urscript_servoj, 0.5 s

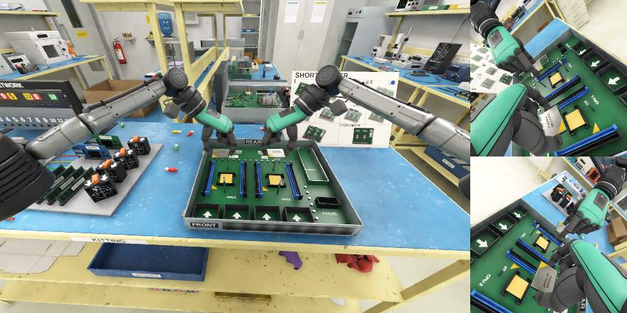R joints 94 36 -76 69 114 -80 -58, 579 -117 121, -2 1 -100, 0 100 1, 31, tips 14 15 124, 15 76 125, 6 45 63, -10 43 56, -22 42 51. L joints 93 27 -75 67 109 -75 -53, 586 45 116, 0 -1 -100, -1 100 -1, 31, tips 15 -14 124, 15 -76 125, 6 -45 62, -10 -43 56, -22 -42 51. Torso joints 219. Base. Camera 160 2 431, 79 0 -62, 0 -100 0
servoj([1.6320, 0.6319, -1.3193, 1.2076, 1.9932, -1.3909, -1.0178]) # right
rq_move(173) # right
set_thumb([0.014, 0.015, 0.124]) # right
set_index([0.015, 0.076, 0.125]) # right
set_middle([0.006, 0.045, 0.063]) # right
set_ring([-0.010, 0.043, 0.056]) # right
set_little([-0.022, 0.042, 0.051]) # right
servoj([1.6177, 0.4729, -1.3045, 1.1690, 1.9052, -1.3165, -0.9220]) # left
rq_move(171) # left
set_thumb([0.015, -0.014, 0.124]) # left
set_index([0.015, -0.076, 0.125]) # left
set_middle([0.006, -0.045, 0.062]) # left
set_ring([-0.010, -0.043, 0.056]) # left
set_little([-0.022, -0.042, 0.051]) # left
set_torso([0.219])
set_base([0.000, 0.000, 0.0000])

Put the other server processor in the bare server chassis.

servoj([1.5110, 0.7051, -1.3220, 1.2938, 1.9561, -1.3109, -1.0487]) # right
rq_move(214) # right
set_thumb([0.015, 0.031, 0.122]) # right
set_index([0.017, 0.062, 0.123]) # right
set_little([-0.021, 0.042, 0.051]) # right
servoj([1.5091, 0.4647, -1.3201, 1.2121, 1.8457, -1.2217, -0.9504]) # left
rq_move(212) # left
set_thumb([0.016, -0.030, 0.122]) # left
set_index([0.016, -0.061, 0.123]) # left
set_little([-0.021, -0.041, 0.051]) # left
set_base([0.000, 0.000, 0.0001])
